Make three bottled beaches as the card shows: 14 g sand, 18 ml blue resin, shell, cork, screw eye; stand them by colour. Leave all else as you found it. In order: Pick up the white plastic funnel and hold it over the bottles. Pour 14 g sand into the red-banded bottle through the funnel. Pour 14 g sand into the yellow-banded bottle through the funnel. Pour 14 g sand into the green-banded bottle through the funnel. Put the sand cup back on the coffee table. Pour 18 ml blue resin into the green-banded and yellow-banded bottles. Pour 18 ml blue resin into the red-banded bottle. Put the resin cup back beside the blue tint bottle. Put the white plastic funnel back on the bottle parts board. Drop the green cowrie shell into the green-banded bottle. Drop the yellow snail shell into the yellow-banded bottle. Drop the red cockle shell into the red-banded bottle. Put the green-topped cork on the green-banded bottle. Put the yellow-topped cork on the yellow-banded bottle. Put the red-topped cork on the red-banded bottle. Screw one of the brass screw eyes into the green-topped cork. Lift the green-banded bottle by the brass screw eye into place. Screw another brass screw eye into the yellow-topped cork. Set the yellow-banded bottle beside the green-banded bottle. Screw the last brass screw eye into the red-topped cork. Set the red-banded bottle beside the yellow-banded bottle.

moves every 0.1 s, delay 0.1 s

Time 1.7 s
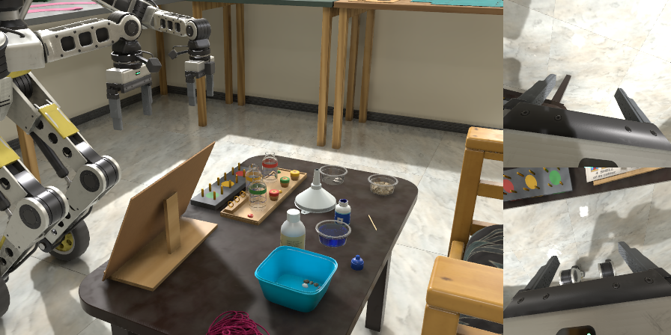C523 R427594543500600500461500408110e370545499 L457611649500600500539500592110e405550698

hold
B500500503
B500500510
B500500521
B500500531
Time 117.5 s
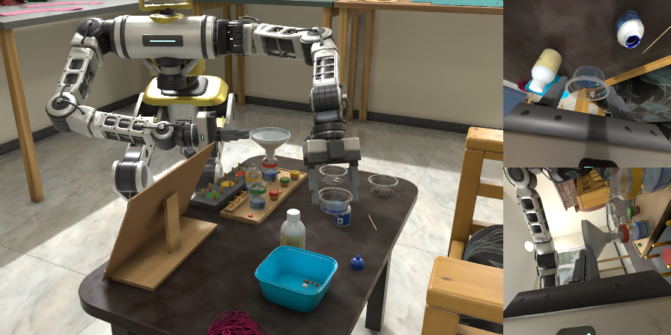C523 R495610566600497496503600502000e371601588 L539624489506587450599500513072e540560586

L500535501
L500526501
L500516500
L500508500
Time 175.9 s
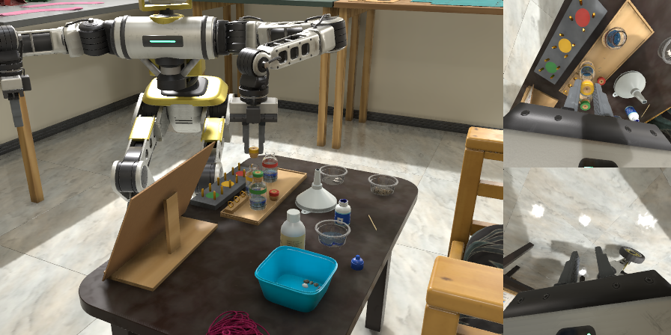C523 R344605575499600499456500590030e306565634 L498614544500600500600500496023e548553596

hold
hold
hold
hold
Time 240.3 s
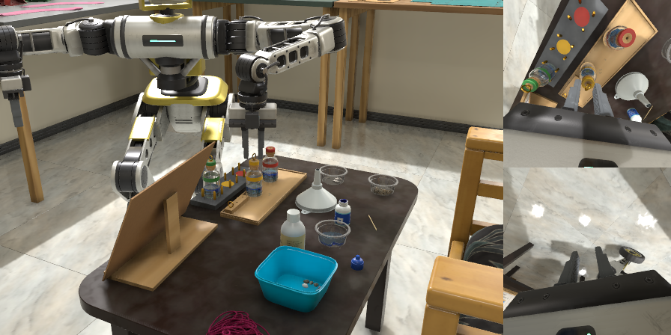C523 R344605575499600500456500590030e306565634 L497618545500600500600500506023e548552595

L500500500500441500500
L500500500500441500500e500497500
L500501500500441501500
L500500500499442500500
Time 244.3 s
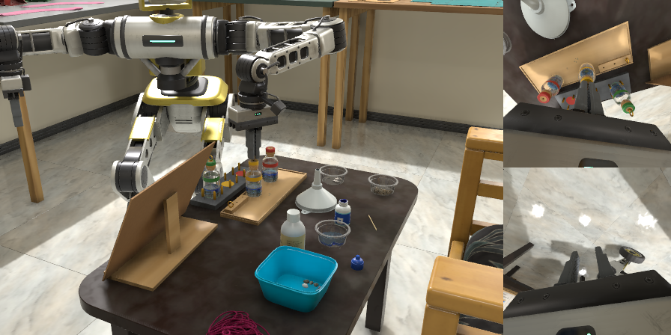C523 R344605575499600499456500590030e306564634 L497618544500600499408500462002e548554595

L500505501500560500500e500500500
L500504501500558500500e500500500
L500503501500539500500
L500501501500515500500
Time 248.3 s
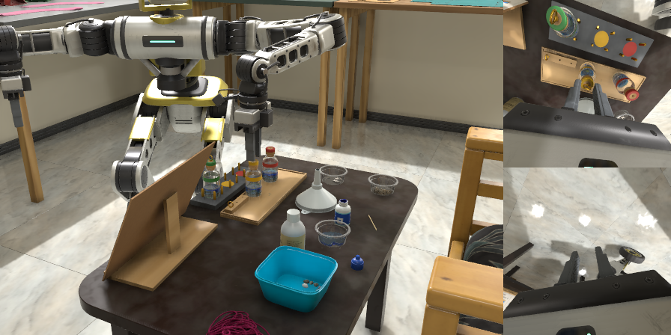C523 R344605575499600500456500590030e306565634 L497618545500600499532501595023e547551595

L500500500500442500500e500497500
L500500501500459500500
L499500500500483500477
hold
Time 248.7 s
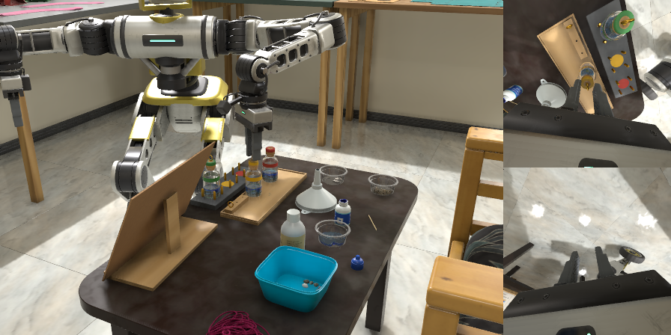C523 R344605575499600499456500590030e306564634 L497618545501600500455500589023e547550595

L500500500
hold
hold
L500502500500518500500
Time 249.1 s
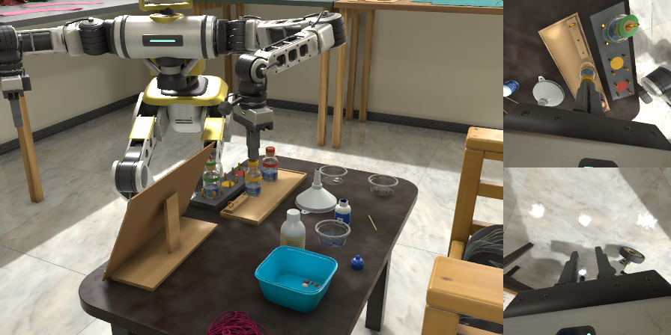C523 R344605575499600500456500590030e306564634 L497618545501600500452500588002e547550595

L500504500500542500500
L500505500500555500500e500502500
L500505500500559500500
L500504501501559500500
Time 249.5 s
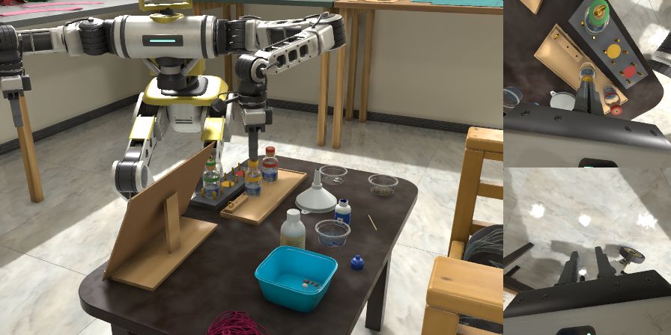C523 R344605575499600499456500590030e306564634 L497618545501600499502501600002e547551595

L500504501501559500500e500503499
L500505501500559500500
L500505501500560500500e500501500
L501504501501560499500e499500499
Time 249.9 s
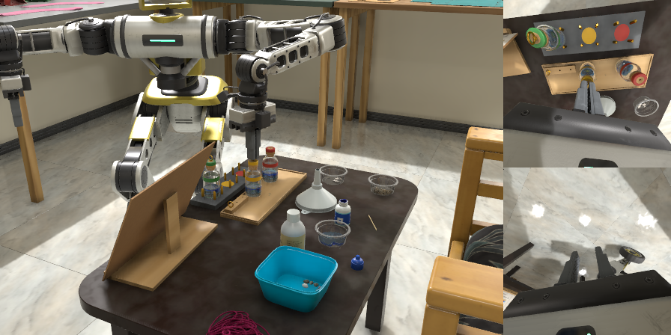C523 R344605575499600499456500590030e306564634 L497618545500600499580501561002e548552595

L501504501501558499500e499501499
L500504501501541499500
L500504501500518500500
hold
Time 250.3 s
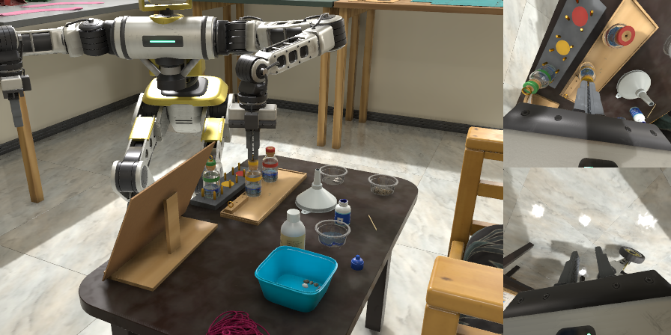C523 R344605575499600499456500590030e306565634 L497618545500600499599500486002e547552595

hold
hold
L501504501501525499500
L501504501501550499500
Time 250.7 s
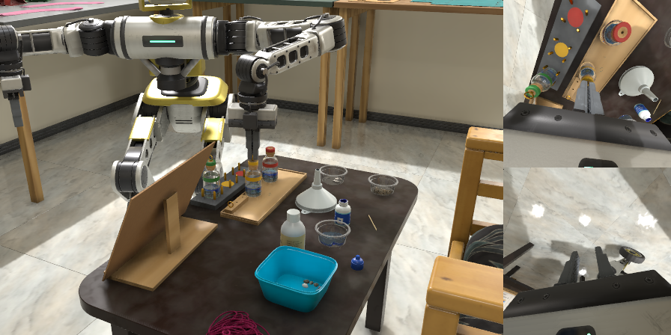C523 R344605575499600499456500590030e306565634 L497618545500600499598500482002e548552595

L501504501501558499500e500500500
L501504501501559499500
L501504501501559499500
L501504500500559500500
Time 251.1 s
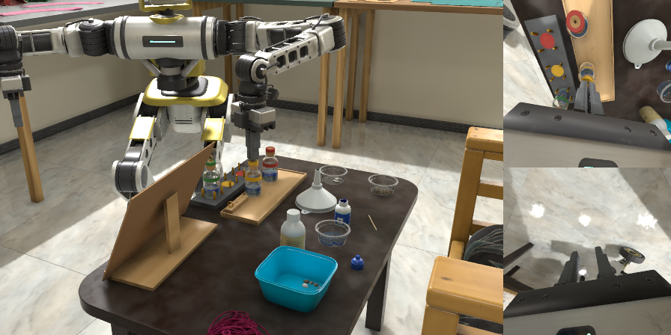C523 R344605575499600499456500590030e306565634 L497618545500600499554499416002e547552595

L501504500500559500500e501500501
L501504501500559499500e499498499
L501504500500559499500
L501504500500559499500
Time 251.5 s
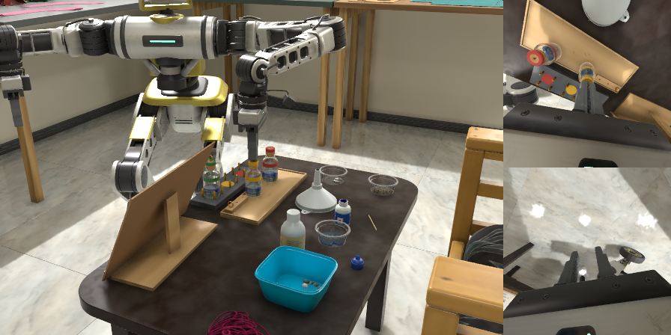C523 R344605575499600499456500590030e306564634 L497619545500600499468499405002e548553595

L501504500500559499500
L501504500500560499500e500501500
L501504500501560500500
L501504500501559500500
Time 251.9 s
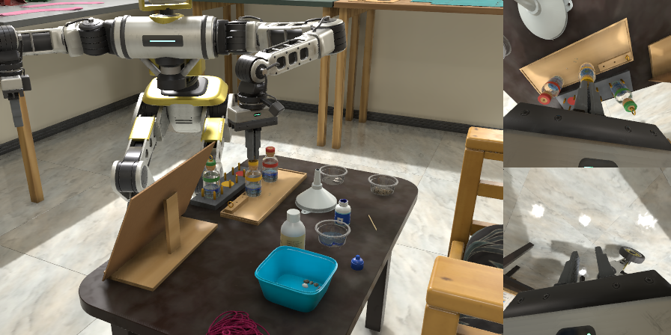C523 R344605575499600499456500590030e306564634 L497619545500600499406500466002e548554595

L501504500500559500500e500501500
L501504500500555500500e500500500
L500502500500534499500
L500500500500512500521
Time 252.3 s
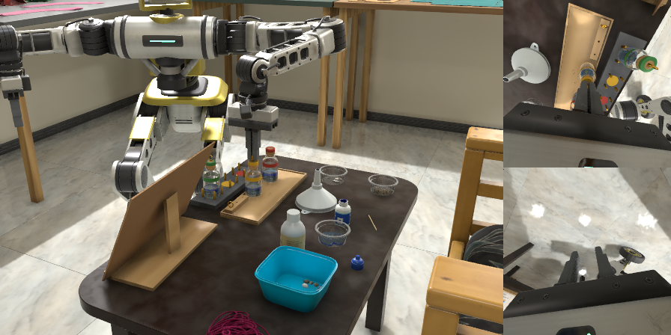C523 R344605575499600499456500590030e306564634 L497619545500600500414500550002e548554595

hold
hold
hold
L500500500500497500500
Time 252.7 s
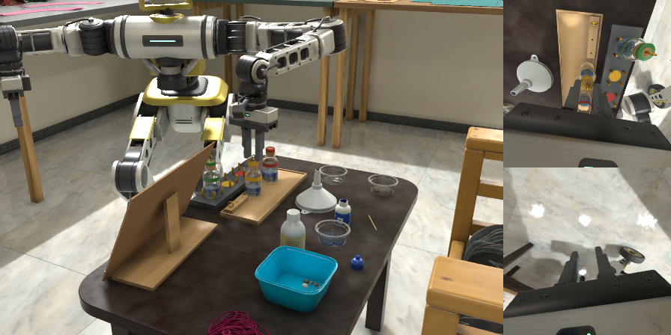C523 R344605575499600500456500590030e306564634 L497619545500600500419500559023e548554595

L500500500500479500500
L500500500500459500500
L500500500500451500500e500498500
L500500500500450500500
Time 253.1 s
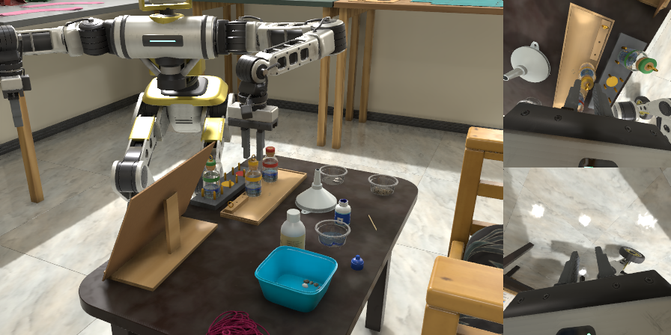C523 R344605575499600499456500590030e306564634 L497619545500600500405500531023e548554595

L500500500500450500500
L500500500500450500500e500497501
L500500500500449500500
L500499500500449500500
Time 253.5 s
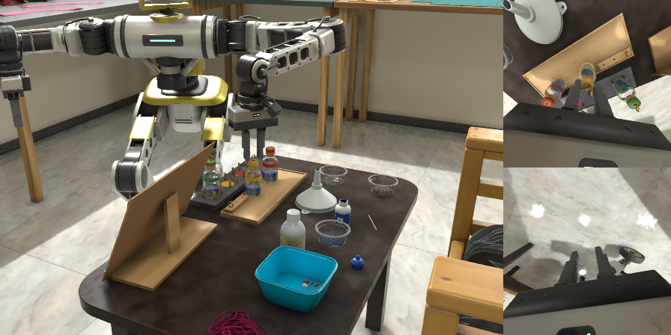C523 R344605575499600500456500590030e306565634 L497619545500600500410500456023e548553595

L500500500500450500500
L500501500500450500500e500497500
L500501500500450500500
L500500500499450500500
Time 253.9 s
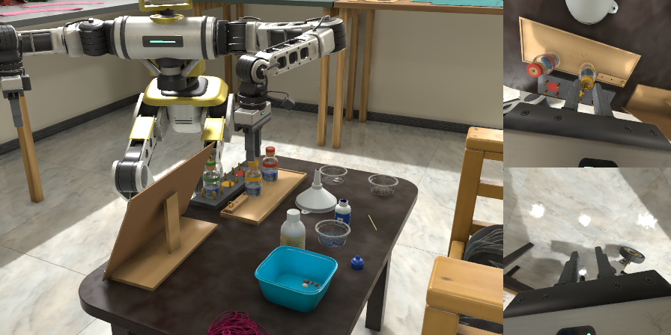C523 R344605575499600499456500590030e306565634 L497619545500600500467500406023e548553595

L500500500500449500500
L500499500500453500500e499498499
L500500500500471500500
L500500500500490500477
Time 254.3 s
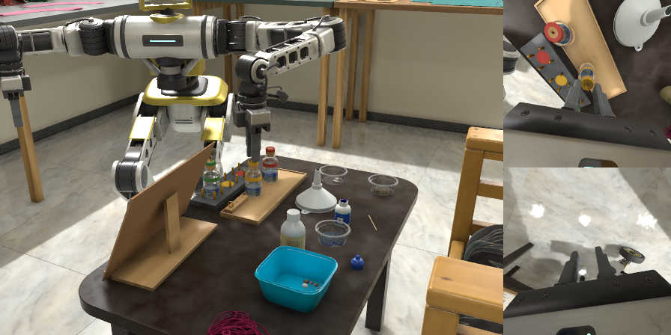C523 R344605575499600500456500590030e306564634 L497619545501600500540499408023e548553595

hold
hold
hold
L500500500500503500500
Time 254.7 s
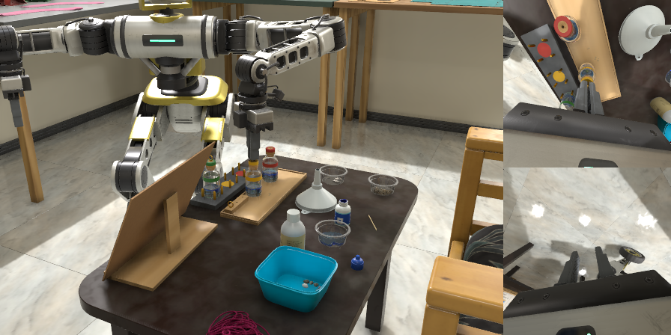C523 R344605575499600500456500590030e306564634 L497619545501600500548499412002e548552595

L500502500500520500500
L500504500500537500500
L500504500500544500500e500501500
L500504501500545500500e500498501
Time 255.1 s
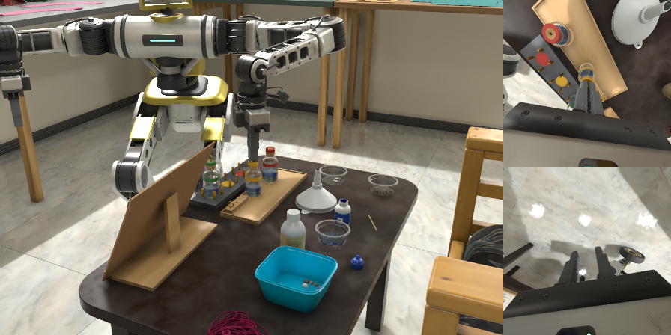C523 R344605575499600499456500590030e306564634 L497619545501600499521499402002e548553595

L500504501501546500500
L501504501501546499500
L501504501501546499500
L501504501500543500500
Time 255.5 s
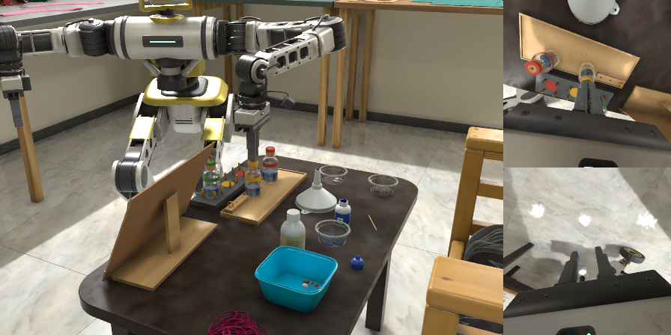C523 R344605575499600499456500590030e306565634 L497619544500600499454499411002e548553595

L501502501500527500500
L500500501
L500500501501502500500
hold
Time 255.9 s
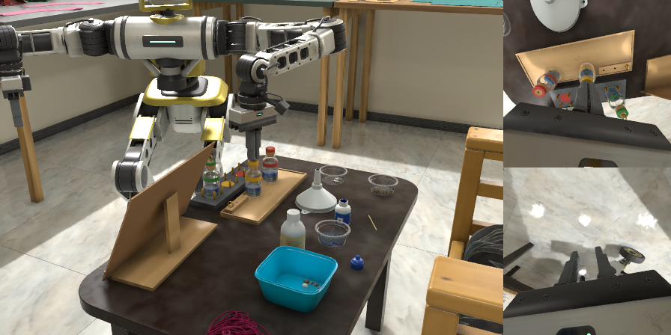C523 R344605575499600499456500590030e306565634 L497619545500600499422500437002e548554595

L500500500500500500500
hold
hold
hold
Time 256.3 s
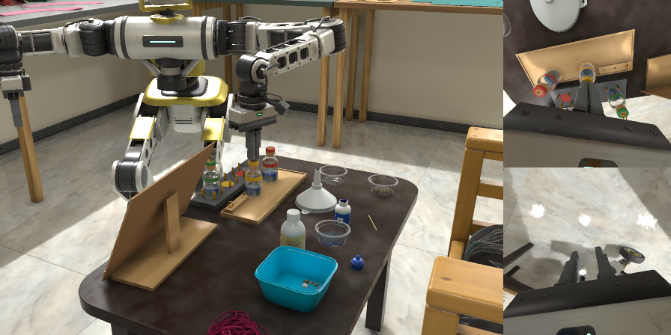C523 R344605575499600500456500590030e306565634 L497619545500600499422500438002e548554595

hold
hold
L500495500
L500488500e500492501
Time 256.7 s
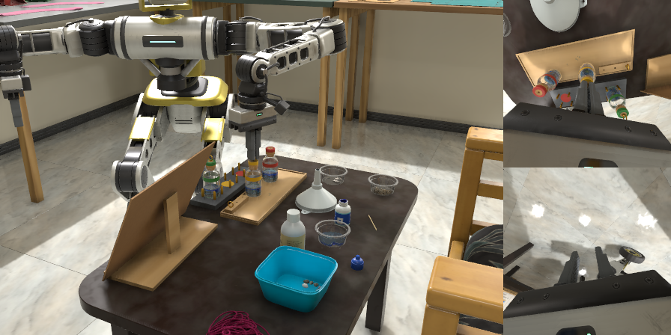C523 R344605575499600499456500590030e306565634 L497619545500600499422500438002e548554595

L500476500
L497467502
L484472513
L469482525
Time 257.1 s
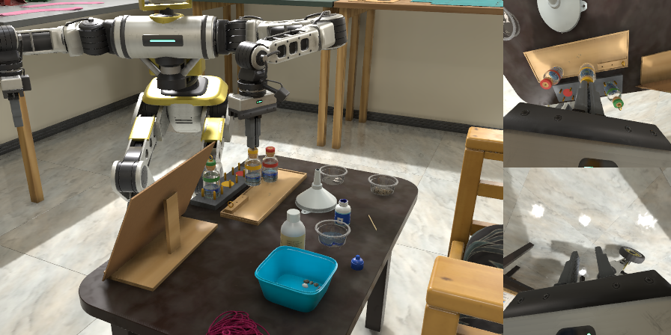C523 R344605575499600500456500590030e306564634 L497609545500600499422500438002e548550596

L463491530
L463498530e489491490
L470500524
L480500516
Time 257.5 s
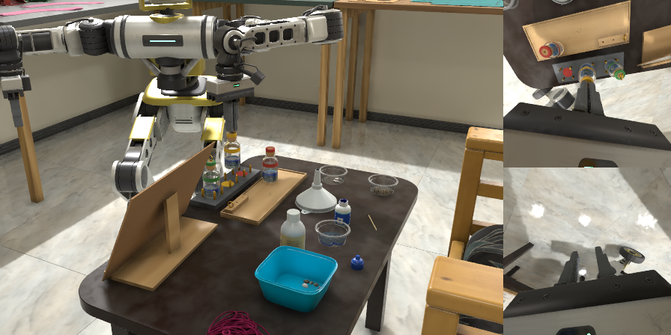C523 R344605575499600500456500590030e306564634 L482604557501600499422500438002e545546593

L491500508
L498500502
hold
hold
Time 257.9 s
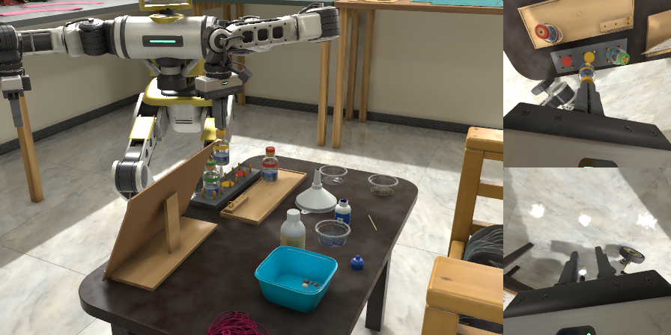C523 R344605575499600499456500590030e306565634 L477604562500600500422500438002e543545591

hold
hold
hold
hold
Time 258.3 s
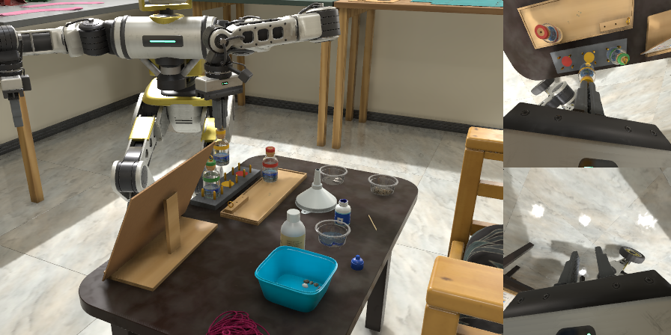C523 R344605575499600499456500590030e306565634 L477604562500600500422500438002e543545591

hold
hold
hold
hold
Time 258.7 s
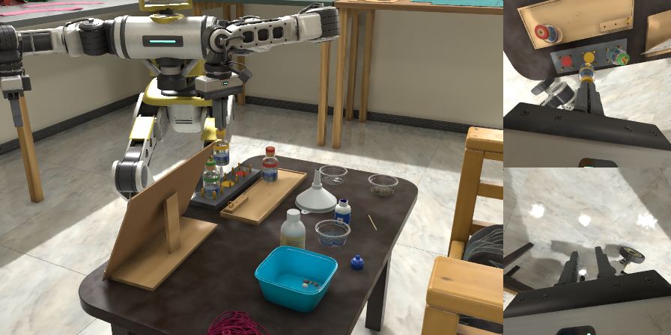C523 R344605575499600500456500590030e306565634 L477604562500600500422500438002e543545591

L501502497
L504505494
L507510491501500500500
L509513489
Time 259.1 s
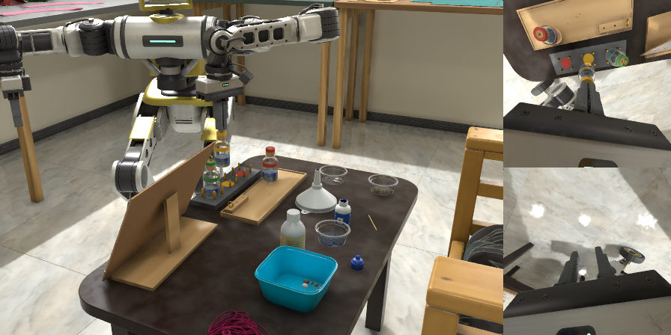C523 R344605575499600500456500590030e306565634 L478605560500600500422500438002e543546591

L507516491
L503518496
L500517499
L500514501
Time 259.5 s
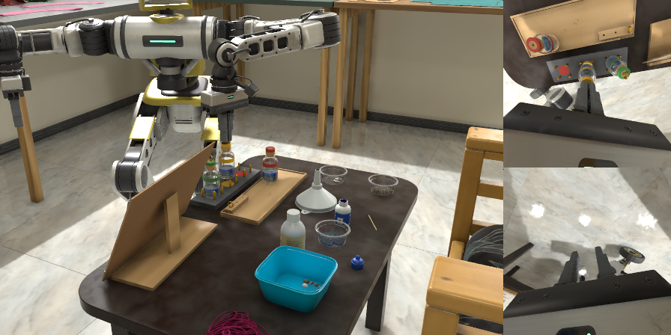C523 R344605575499600499456500590030e306565634 L480612557500600500422500438002e543549591

L500509501
L500505500
hold
hold
